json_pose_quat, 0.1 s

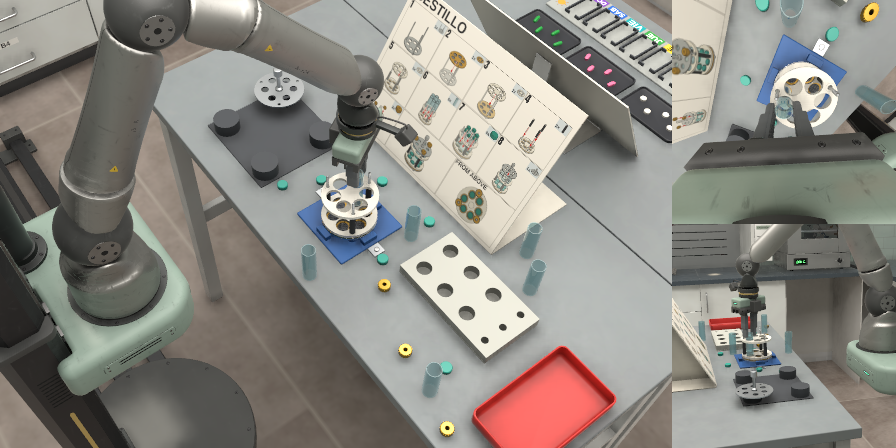R 475 -88 956, 1 1 -100, -86 -51 -1, 24. Base. Camera -67 -767 2004, 35 47 -81, 81 -59 0
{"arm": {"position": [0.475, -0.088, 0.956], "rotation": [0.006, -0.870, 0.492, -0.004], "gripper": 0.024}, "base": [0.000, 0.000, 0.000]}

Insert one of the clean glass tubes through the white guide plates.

{"arm": {"position": [0.475, -0.088, 0.954], "gripper": 0.018}}
